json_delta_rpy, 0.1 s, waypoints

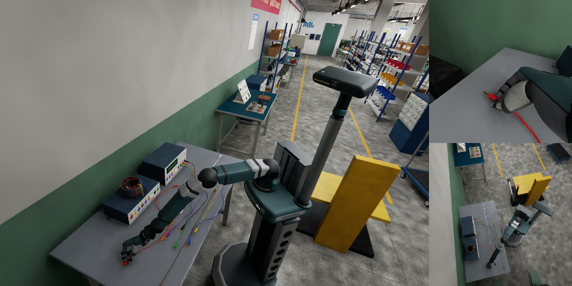R 813 33 15, 32 45 -83, 80 -60 -2, 2, tips 16 34 125, 16 58 126, 6 43 74. Base. Camera 698 741 1108, -33 -79 -51, -94 34 8

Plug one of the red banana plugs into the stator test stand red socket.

{"arm": {"position": {"x": -0.7, "y": -1.9, "z": 6.0}, "rotation": {"roll": -0.2, "pitch": 0.0, "yaw": 0.2}, "grip": 0.00, "thumb": {"thumb_x": 0.6, "thumb_y": 11.3, "thumb_z": -3.9}, "index": {"index_x": 1.7, "index_y": -11.7, "index_z": -3.7}, "middle": {"middle_x": 0.0, "middle_y": 0.2, "middle_z": -5.1}}}
